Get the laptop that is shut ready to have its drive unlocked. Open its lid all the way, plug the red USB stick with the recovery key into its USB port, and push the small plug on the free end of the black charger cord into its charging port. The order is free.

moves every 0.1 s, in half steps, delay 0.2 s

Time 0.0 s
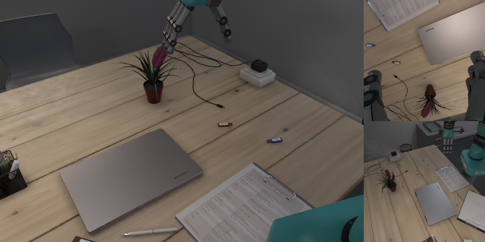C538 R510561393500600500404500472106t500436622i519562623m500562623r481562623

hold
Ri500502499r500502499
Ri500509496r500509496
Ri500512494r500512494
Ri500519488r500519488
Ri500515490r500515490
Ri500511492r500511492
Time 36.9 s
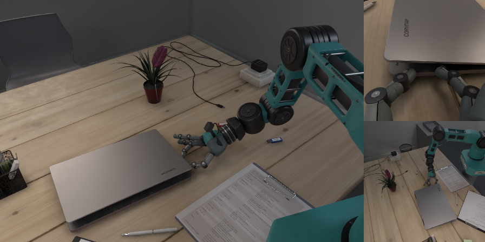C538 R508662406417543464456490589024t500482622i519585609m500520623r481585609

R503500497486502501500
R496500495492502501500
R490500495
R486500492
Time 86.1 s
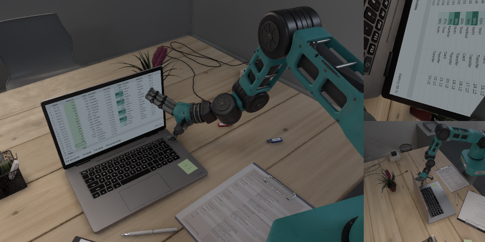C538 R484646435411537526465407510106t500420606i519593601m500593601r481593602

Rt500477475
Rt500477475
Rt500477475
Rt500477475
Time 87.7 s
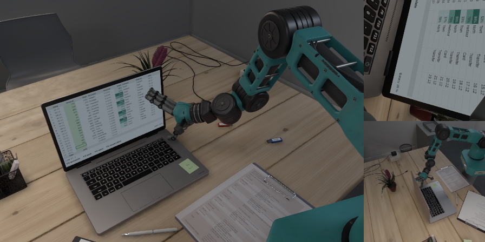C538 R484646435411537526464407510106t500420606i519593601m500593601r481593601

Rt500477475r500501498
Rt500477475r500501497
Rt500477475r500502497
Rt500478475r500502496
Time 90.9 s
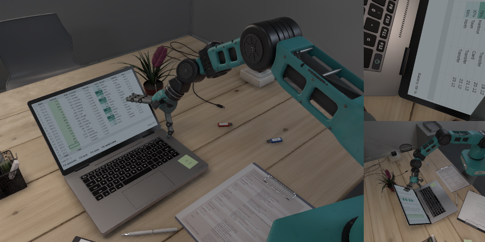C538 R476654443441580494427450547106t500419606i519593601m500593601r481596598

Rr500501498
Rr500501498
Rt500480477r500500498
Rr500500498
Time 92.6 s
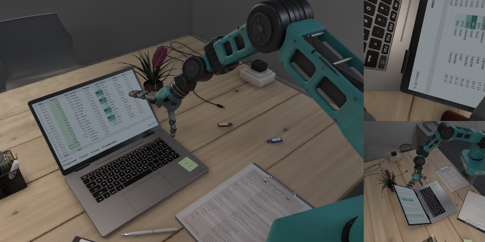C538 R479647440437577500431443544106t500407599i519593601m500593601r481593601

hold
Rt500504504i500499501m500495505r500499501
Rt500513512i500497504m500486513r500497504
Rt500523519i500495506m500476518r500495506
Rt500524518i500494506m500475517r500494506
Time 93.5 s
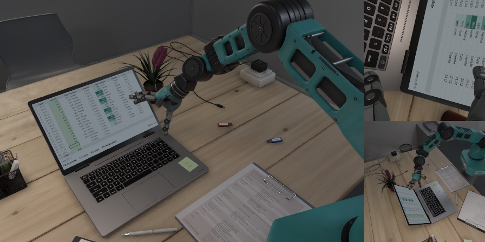C538 R479647440437577500431443544106t500435622i519586608m500564623r481586608

R504498500t500503500m500497500
R516490502497506499500t500506500m500494500
R532482505495514498500t500508500m500492500
R556476511490524497500t500510499m500490500
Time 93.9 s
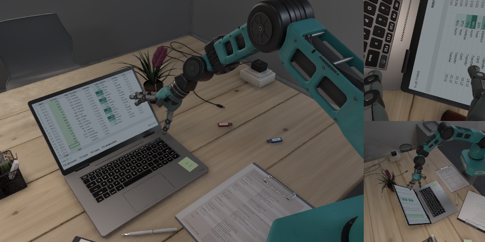C538 R480647440437578501431444546106t500439622i519586608m500560623r481586608

R574476519485536495500t500510499m500490500
R579482527480546493500t500508499m500489500
R576492530477550492500t500507499m500489496
R572498532477552490500t500506500m500489492
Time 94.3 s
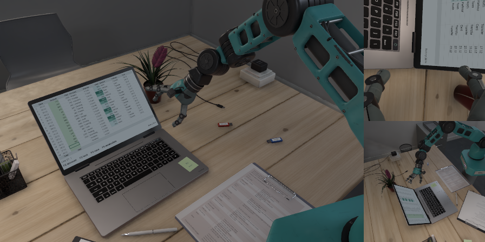C538 R495642444441580508445452568082t500450622i519586608m500547623r481586608

R571502535477554490500t500506498m500489489
R569506540477554490500t500507495m500490489
R570508548477554492500t500508492m500490493
R565514556477554492500t500509490m500490497
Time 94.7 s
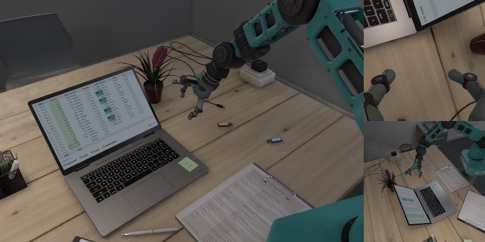C538 R511642452452586515475469592060t500457620i519586608m500532613r481586608

R563520563477554492500t500510490m500490499
R559526569479552491500t500509493m500495500
R558528576479550491500t500508496m500495500
R554530578479548491500t500506499
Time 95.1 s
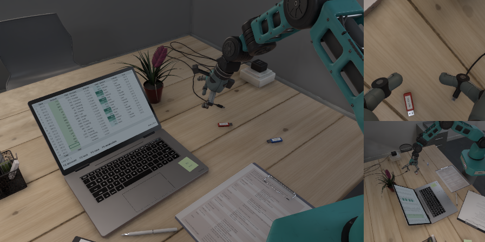C538 R525647466465592518513486598038t500469609i519586608m500522609r481586608

R553532576482548492500t500506500
R541538561484538493500t500508500
R531540546487528494500t500504499i500499501m500496498r500499501
R516536524495516498500t500507498i500496504m500489495r500496504
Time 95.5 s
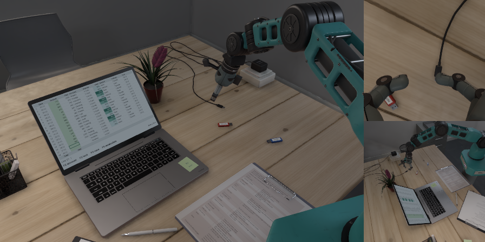C538 R536654482476596514545499589028t500476608i519586608m500519610r481586608

R505530509t500501500i500501500m500501500r500500501
R499516503i500501499m500500501
Rt500500501m500505502
Rr500502498
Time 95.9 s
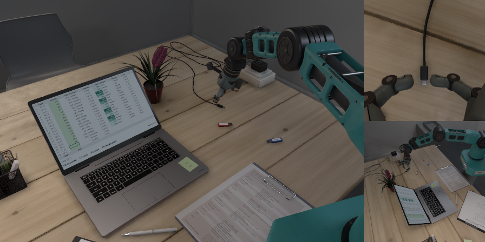C538 R539660485478597513551500586021t500480607i519585609m500515608r481585610

Rt500501500i500502498
R499504498
R499520498500506500500
R499532498500510500500
R499532498500508500500
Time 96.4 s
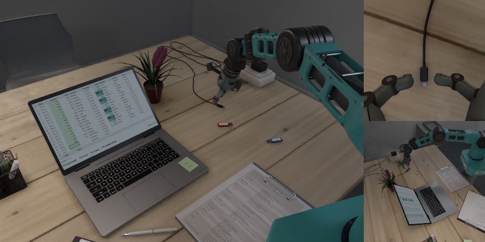C538 R538662484478597514553500585022t500480608i519585610m500518609r481585610

R499526498
R500514500
hold
hold
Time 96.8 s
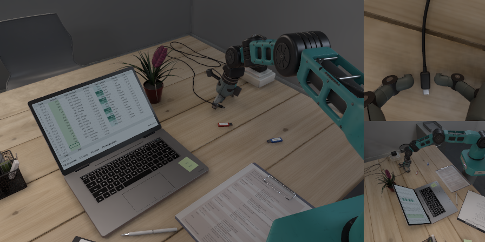C538 R538667484479597514556500583022t500480608i519585610m500518609r481585610

Rt500501500i500502498
Rt500504500m500497500r500501499
Rt500505500m500495500
R502502499t500505500i500502498
Rm500495500
Rt500503500m500495500
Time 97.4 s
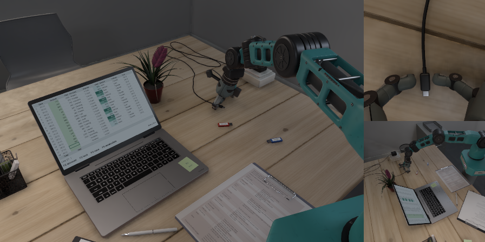C538 R539668484479597515556500583014t500485608i519584610m500513609r481585610

Rt500503500m500495500
Rt500504500m500495500
Rm500495500
Rt500502498i500502498m500495497
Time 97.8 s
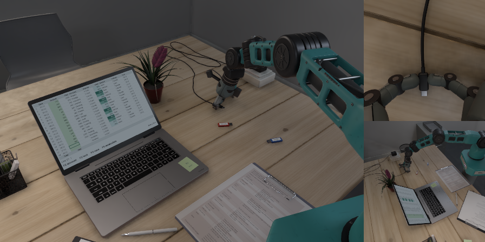C538 R539667484479597515555500583007t500487608i519584611m500509609r481585610

Ri500501499r500499500
Ri500500499
Rr500499501
Rt500504498i500501500m500494497
Rt500505497i500501499m500493496r500499501
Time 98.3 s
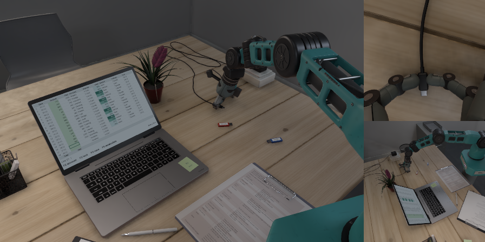C538 R539667484479597515556500583007t500487608i519582613m500509609r481584611

hold
Rt500506497i500499501m500491495r500498502
Ri500497502m500490495r500497502
hold
R499496498t500508496i500498501m500489493r500497503
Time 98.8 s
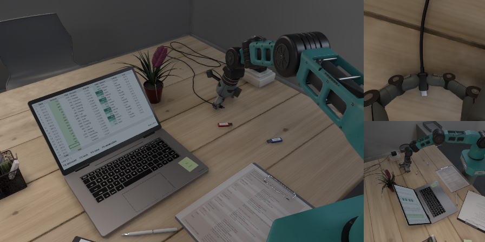C538 R539667484479597515555500583007t500487608i519580613m500509609r481584610

R499486498i500497502m500488493r500495504
R498478501t500509495m500487492r500495504
R501474502t500510494i500496503m500486491r500495503
R500476500t500509494i500494504r500494504
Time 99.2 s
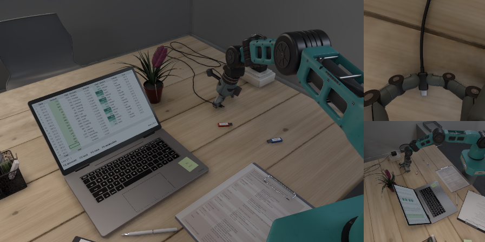C538 R538665484479597514555500583007t500487608i519578615m500509609r481580613

R500478500r500494504
R500484500i500495503r500494503
Ri500496502r500494503
Ri500496502r500494503
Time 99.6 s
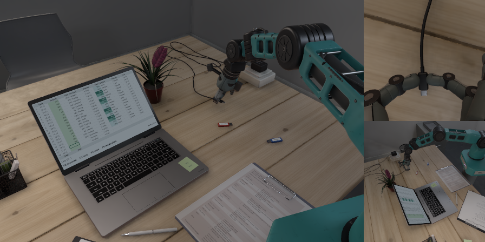C538 R539660484478597514555500583007t500487608i519571619m500509609r481572618

hold
Ri500497502r500496502
R497496499500508500500
R494492496500518500500
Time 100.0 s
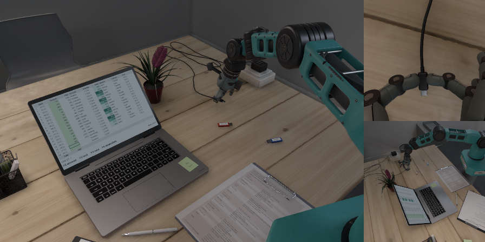C538 R539660484479597514556500583007t500487608i519568621m500509609r481567621

R488486492500530500500i500500499r500498501
R483482483499546498500
R471482475499556498500i500500499
R458488465500560500500t500510494i500499501m500485490
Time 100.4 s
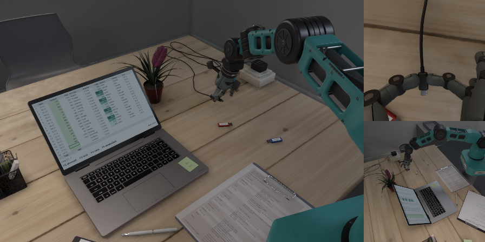C538 R535657481484597520577500564007t500487608i519567621m500509609r481565622

R448494456498562501500t500512493m500483488
R441498448498564501500t500513491m500480485
R438504445497564499500t500515490m500478483
R435508444499562498500t500516488m500476481
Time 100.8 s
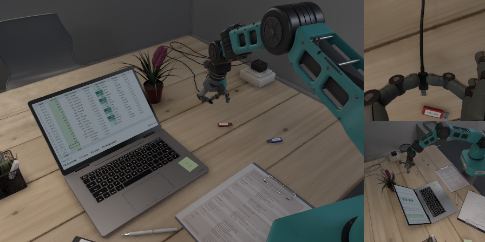C538 R524656471494597524598500522006t500487609i519566622m500509609r481565622

R433510442500562500500t500518486i500500499m500475478
R435512444498564501500
R442516450498564501500
R448518456498564501500m500476479
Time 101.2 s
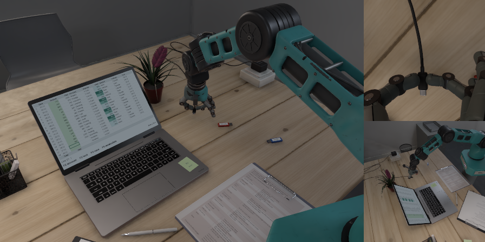C538 R512658460505597524598500480006t500487609i519565622m500508609r481565622

R459520467498560501500t500520482i500500501m500481487
R469524476500558500500t500514489i500499501m500495507
R481522484500546500500t500512491m500501512
R490518491498532501500t500510493i500498501m500505514r500499501
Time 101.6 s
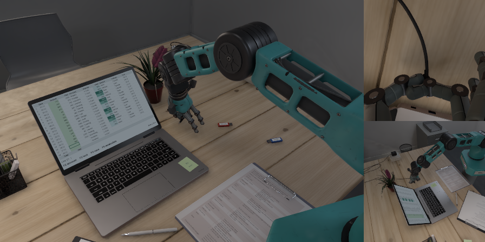C538 R503662453514597519579500438000t500494608i519566622m500487591r481565622

R497510497498518501500t500502499i500504498m500514516r500504498
R498504501500508500500i500510495r500510495
R500502500i500513493r500513493
Rt500505496i500511493m500509513r500511494
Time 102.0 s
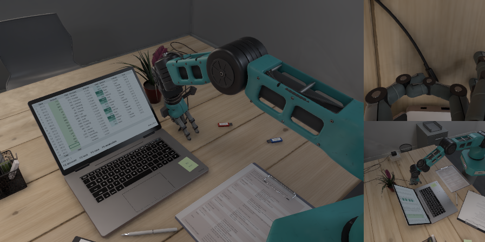C538 R501664451517597516567500426000t500494609i519569620m500489595r481569620

Ri500505496m500508512r500505496
Rt500504496i500502498m500509512r500503497
Rt500503497m500510513r500502498
Rt500502497i500500501m500511513
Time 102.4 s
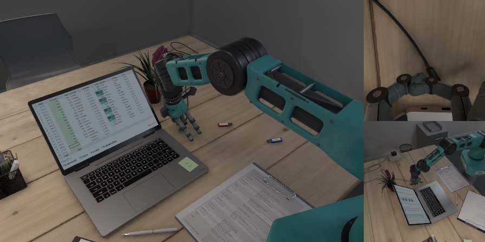C538 R501665451517597516567500426000t500495609i519578615m500490595r481578616

Rt500501497i500501500r500505496
Rt500501498i500502498m500512514r500506495
Ri500504497r500507494
Ri500505496m500512513
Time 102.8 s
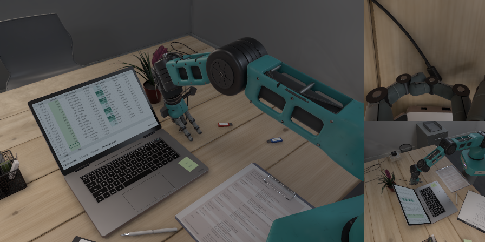C538 R502665451517597516568500426000t500494610i519580614m500490596r481578615

Rr500506495
hold
Ri500502498r500505496
hold
